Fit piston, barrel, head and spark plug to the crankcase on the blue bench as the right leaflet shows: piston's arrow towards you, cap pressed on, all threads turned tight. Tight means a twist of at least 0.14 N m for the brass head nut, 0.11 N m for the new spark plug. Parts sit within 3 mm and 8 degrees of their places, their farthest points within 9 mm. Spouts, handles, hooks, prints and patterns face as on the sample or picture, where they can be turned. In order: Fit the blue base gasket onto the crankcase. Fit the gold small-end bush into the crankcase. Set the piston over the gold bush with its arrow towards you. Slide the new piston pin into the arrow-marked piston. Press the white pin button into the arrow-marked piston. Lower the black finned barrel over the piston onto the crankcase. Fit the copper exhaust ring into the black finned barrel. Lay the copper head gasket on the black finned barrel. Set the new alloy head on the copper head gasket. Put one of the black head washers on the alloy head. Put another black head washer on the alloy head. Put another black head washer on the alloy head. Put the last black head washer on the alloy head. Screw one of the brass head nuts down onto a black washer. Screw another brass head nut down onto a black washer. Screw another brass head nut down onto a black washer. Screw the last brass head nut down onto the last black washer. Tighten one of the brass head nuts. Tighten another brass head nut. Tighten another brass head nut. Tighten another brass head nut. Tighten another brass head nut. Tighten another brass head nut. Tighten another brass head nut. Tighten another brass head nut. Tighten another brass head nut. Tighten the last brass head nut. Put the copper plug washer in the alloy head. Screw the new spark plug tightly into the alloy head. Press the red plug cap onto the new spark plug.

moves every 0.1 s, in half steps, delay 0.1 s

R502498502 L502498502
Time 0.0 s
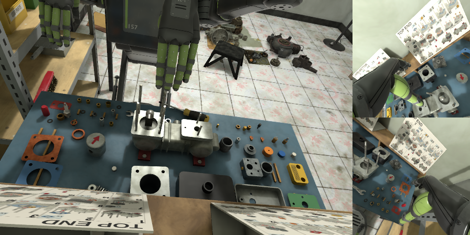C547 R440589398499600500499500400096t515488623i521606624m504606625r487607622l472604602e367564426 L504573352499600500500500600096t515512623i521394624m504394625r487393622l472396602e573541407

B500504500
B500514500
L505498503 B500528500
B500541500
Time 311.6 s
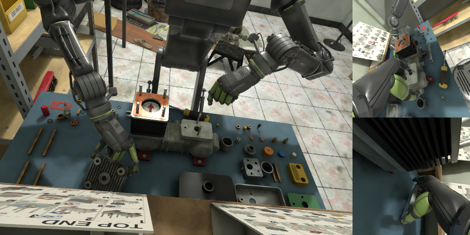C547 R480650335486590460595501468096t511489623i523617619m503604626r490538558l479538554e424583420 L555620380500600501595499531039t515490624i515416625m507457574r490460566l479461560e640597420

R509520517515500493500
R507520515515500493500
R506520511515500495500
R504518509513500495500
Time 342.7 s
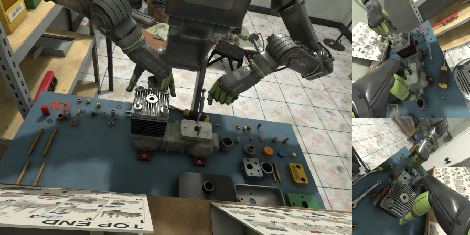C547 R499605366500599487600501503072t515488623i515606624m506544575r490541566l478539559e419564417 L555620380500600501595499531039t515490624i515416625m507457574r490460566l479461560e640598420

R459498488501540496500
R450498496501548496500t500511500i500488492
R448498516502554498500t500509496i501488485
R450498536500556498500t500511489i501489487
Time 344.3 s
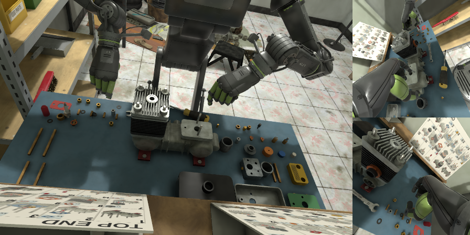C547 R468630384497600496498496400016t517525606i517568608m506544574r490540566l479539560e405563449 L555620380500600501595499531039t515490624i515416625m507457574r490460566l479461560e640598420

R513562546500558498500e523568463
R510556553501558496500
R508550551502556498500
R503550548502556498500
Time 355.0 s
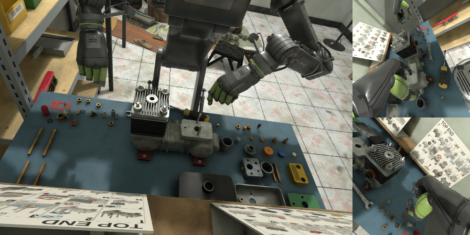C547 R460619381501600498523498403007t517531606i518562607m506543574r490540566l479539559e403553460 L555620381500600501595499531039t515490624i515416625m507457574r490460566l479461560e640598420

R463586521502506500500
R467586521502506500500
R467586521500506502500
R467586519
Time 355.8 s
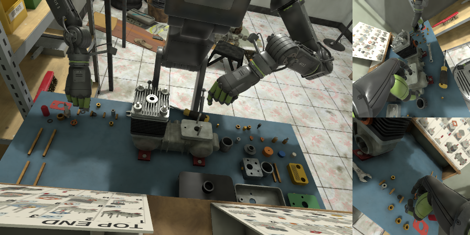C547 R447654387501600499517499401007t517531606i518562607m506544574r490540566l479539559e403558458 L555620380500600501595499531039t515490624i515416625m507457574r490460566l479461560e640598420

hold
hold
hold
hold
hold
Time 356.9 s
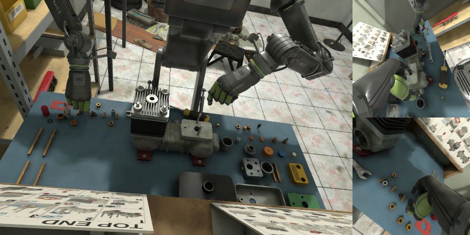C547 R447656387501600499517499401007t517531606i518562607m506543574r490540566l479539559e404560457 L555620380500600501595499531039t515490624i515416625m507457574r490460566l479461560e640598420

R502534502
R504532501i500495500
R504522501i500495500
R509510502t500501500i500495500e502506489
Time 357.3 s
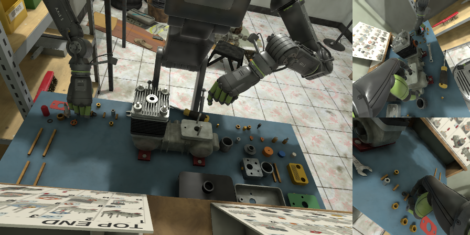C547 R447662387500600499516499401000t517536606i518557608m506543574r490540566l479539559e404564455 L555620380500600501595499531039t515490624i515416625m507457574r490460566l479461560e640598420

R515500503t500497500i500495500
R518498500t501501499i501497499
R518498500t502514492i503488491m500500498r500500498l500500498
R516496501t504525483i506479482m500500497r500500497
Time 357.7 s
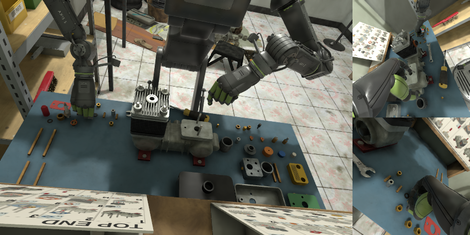C547 R450663387500600499516499401000t518537605i519552607m506543574r490540566l479539559e405566453 L555620380500600501595499531039t515490624i515416625m507457574r490460566l479461560e640598420

R515494501t499502502i499501502m500500501r500500501l500500501
R508480500t500502502
R504468501t500502501i500502502r500500502
R502476502t501502498i501497498m500500497r500500497l501500498
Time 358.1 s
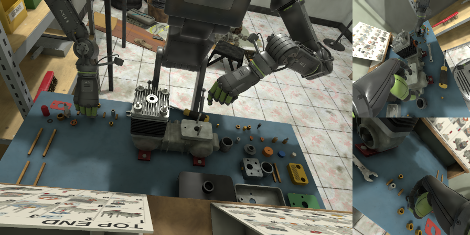C547 R452660387500600499516499401000t518540607i519552608m507543575r490540566l478539560e405565453 L555620380500600501595499531039t515490624i515416625m507457574r490460566l479461560e640598420

R502490502t500501498i501497498r500500497
Rm500500497r500500497l501500497
Ri500498499m500500497r500500497l500500498
Rr500500498
Rt500498500i499503500m500500499r499500500
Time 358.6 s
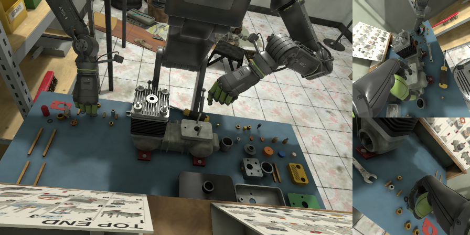C547 R452659387500600499516499401000t517539606i520551607m507543569r490540562l479539556e404564454 L555620380500600501595499531039t515490624i515416625m507457574r490460566l479461560e640598420

Rt500491501i498512501m500500502r500500502l500500502
Rt500487501i498517500r500500504l500500504
Rt500488502m500500502l500500502
Rt500494500m500500502l500500502
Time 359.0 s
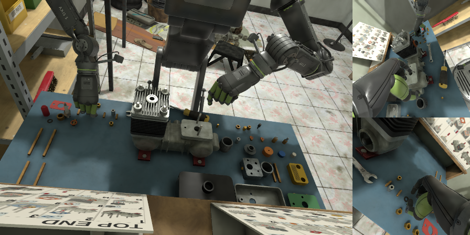C547 R452659387500600499516499401010t517529607i518565608m507543571r490540565l479539559e404564454 L555620380500600501595499531039t515490624i515416625m507457574r490460566l479461560e640598420

Rm500500503r500500501
hold
hold
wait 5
R502500502500508500500
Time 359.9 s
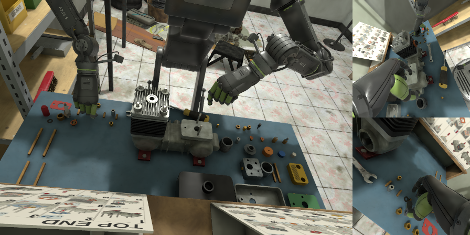C547 R452659387500600499516499401016t517525606i517568607m507543574r490540566l478539560e404564454 L555620380500600501595499531039t515490624i515416625m507457574r490460566l479461560e640598420

R502502502500516500500
R502502502500524500500
R502502502498530500500
R502504502500534500500
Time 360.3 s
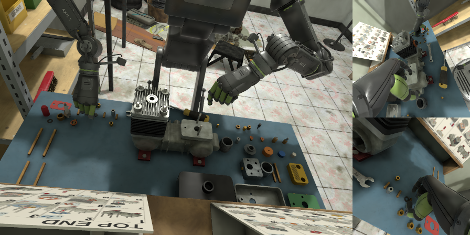C547 R452660387500600499502499400016t517525606i517568607m507543574r490540566l478539560e405566453 L555620380500600501595499531039t515490624i515416625m507457574r490460566l479461560e640598420

R500506502500534500500
R500506502500532500500
R500504502500532500500
R502504500500532500500
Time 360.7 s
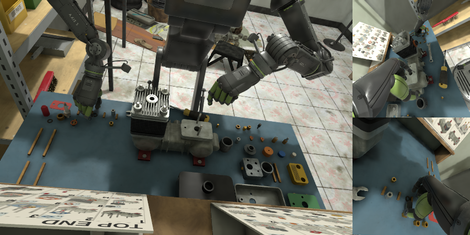C547 R452661387501600499473499404016t517525606i517568607m507543574r490540566l478539560e407571450 L555620380500600501595499531039t515490624i515416625m507457574r490460566l479461560e640598420

R502504500500530500500
R502506502500524502500
R502508502500518502500
R500514502e506510487
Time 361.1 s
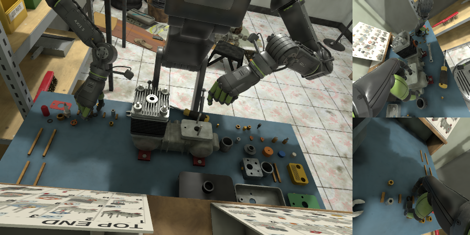C547 R452663387500600499457500410016t517525606i517568607m507543574r490540566l478539560e408575448 L555620380500600501595499531039t515490624i515416625m507457574r490460566l479461560e640598420

R500518502
R500512500
hold
R503502504500500500500i500500501
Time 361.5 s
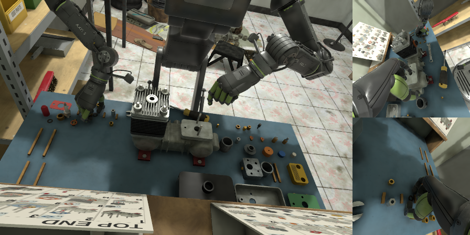C547 R452665387500600499455499411016t517525606i517568607m507543574r490540566l478539560e409577446 L555620381500600501595499531039t515490624i515416625m507457574r490460566l479461560e640598420

hold
Rt500505500i500496501
hold
Ri500496501
R501502504i500496501
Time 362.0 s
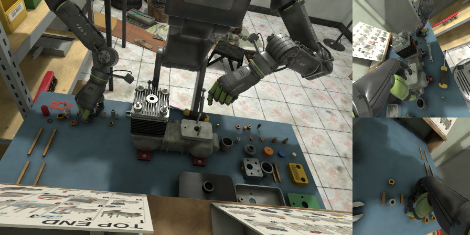C547 R452665386500600499455499411009t517530606i518565607m507543574r490540566l478539560e409577446 L555620380500600501595499531039t515490624i515416625m507457574r490460566l479461560e640598420

Ri500496501
Rt500502501i500496501
Rt500503500i500496500
Rt500504500i500495500
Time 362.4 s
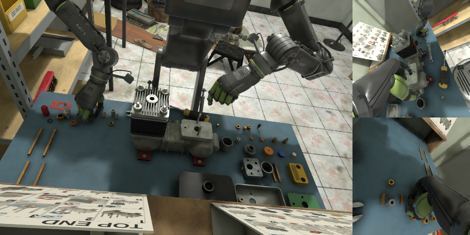C547 R452665386500600499455499411005t517532606i518560607m507543574r490540566l478539560e409577446 L555620380500600501595499531039t515490624i515416625m507457574r490460566l479461560e640598420

hold
Rt500500499i500499499l501500499
Rt501502498i501497498m500500497r500500497l501500497
hold
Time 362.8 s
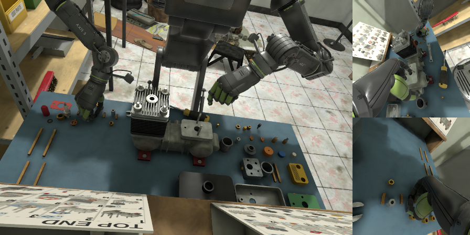C547 R452665386500600499455499411005t517532606i518560607m507543573r490540565l479539559e409577446 L555620380500600501595499531039t515490624i515416625m507457574r490460566l479461560e640598420

R503500504t501503499i501496499m500500497r500500497l501500497
R503494504t500503499i500496499m500500497r500500497l500500497
R503484504
R500470502m500500497r500500497l500500498
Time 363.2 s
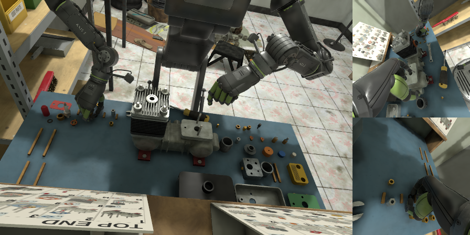C547 R452664387500600499455499411004t518533606i518560608m507544569r490540561l479539555e409576447 L555620380500600501595499531039t515490624i515416625m507457574r490460566l479461560e640598420

R500466502
R502478502m500500497r500501498l500501498
R502490502
hold
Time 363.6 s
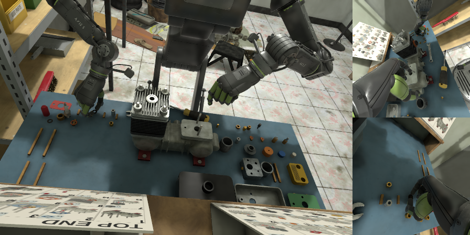C547 R452660387500600499455499411004t518533607i518560608m507544566r490540559l479540553e408574448 L555620380500600501595499531039t515490624i515416625m507457574r490460566l479461560e640598420

Rm500501498r499501499l500501499
R502494500
R508476498500490500500
R516454497500480500500
R523432493500472500500
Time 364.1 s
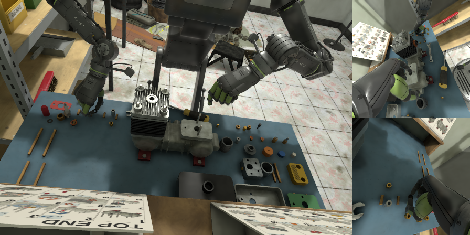C547 R452658386500600499458500409005t518533607i518560608m507545564r490541558l478541552e407573448 L555620380500600501595499531039t515490624i515416625m507457574r490460566l479461560e640598420

R529416492500464500500
R533408491500460500500
R535406491500460500500
R540408488500458500500
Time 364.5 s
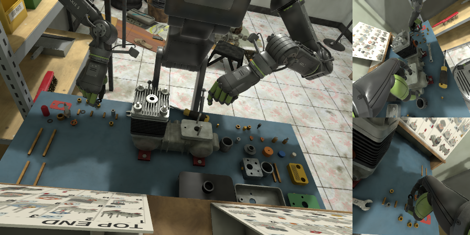C547 R459638385500600500486500401005t518533607i518560608m507545564r490541558l478541552e404562453 L555620380500600501595499531039t515490624i515416625m507457574r490460566l479461560e640598420

R548414486500458500500
R558420483500458500500
R564426481500458500500
R571434478500458500500
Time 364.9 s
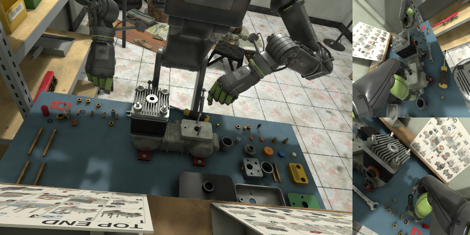C547 R468622382500600499514500401005t518533607i518560608m507545564r490541558l478541552e404559451 L555620380500600501595499531039t515490624i515416625m507457574r490460566l479461560e640598420

R575440477500458500500e518512435
R573446477500462500500e521510431
R565454479500466500500e524510434
R548484486500474500500e521510451
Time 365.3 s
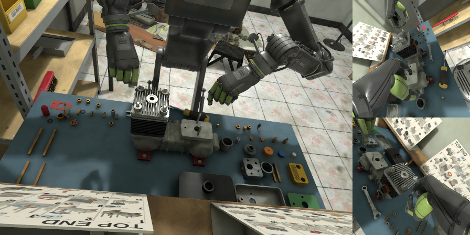C547 R486608377499600499547500412005t518533607i518560608m507545564r490541558l478541552e409562435 L555620380500600501595499531039t515490624i515416625m507457574r490460566l479461560e640598420

R531510492500484500500
R514514497
hold
hold
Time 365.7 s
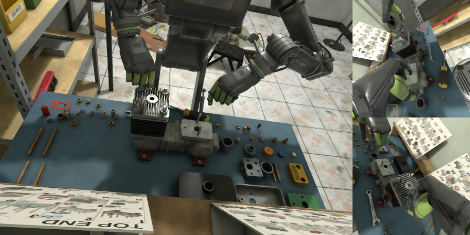C547 R491609375499600500556501417005t518533607i518560608m507545564r490541558l478541552e411564431 L555620380500600501595499531039t515490624i515416625m507457574r490460566l479461560e640598420

hold
R500504502
R500512502500500498500
R500518502
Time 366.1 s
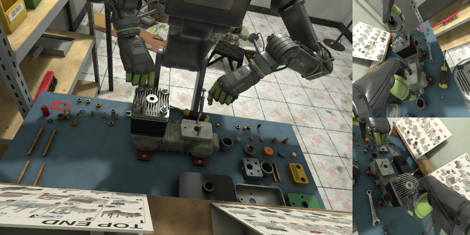C547 R491609375499600500555500417005t518533607i518560608m507545564r490541558l478541552e411564432 L555620380500600501595499531039t515490624i515416625m507457574r490460566l479461560e640598420

R501518504
Rt499504498i501495498r500501499
R502502502
hold
